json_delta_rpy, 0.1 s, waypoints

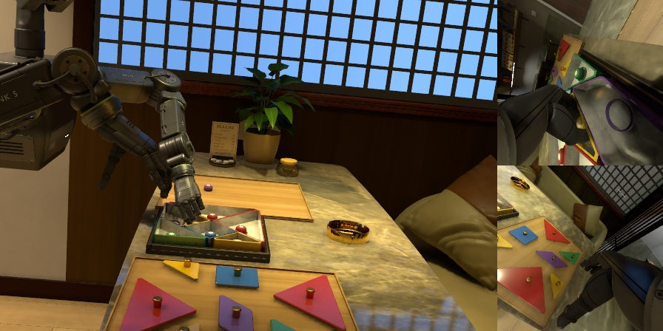R 365 -442 263, 0 0 -100, 100 0 0, 81, tips 13 -10 103, 18 89 104, 3 90 105, -11 90 102, -24 88 86. L 442 61 31, 43 1 -90, -2 100 0, 19, tips 13 -17 104, 13 -61 105, 5 -37 58, -8 -34 52, -18 -33 47. Base. Camera 504 -1380 539, 4 97 -23, 99 -2 10

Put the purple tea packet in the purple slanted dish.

{"right": {"position": {"x": 0.1, "y": 0.1, "z": 0.0}, "rotation": {"roll": -0.1, "pitch": -0.1, "yaw": 0.0}}, "left": {"position": {"x": 0.0, "y": -0.1, "z": 0.8}, "rotation": {"roll": 0.1, "pitch": 0.5, "yaw": 0.6}, "thumb": {"thumb_x": -0.1, "thumb_y": -0.5, "thumb_z": 0.0}, "index": {"index_x": 0.0, "index_y": 0.1, "index_z": 0.4}, "middle": {"middle_x": 0.0, "middle_y": 0.9, "middle_z": 3.1}, "ring": {"ring_x": -0.1, "ring_y": -0.3, "ring_z": 0.0}, "little": {"little_x": 0.2, "little_y": -0.1, "little_z": 1.2}}, "base": {"forward": -0.3, "left": -0.7, "turn_left": 0.0}}
